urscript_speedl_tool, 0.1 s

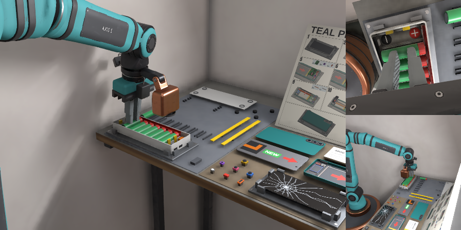R -120 488 1060, -10 99 9, 66 0 75, 14. Camera 1337, -1 41 91, 100 2 0

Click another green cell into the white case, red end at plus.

speedl(in_tool([-0.003, -0.001, 0.011, 0.00, 0.00, 0.00]), a=5)
rq_move(224)
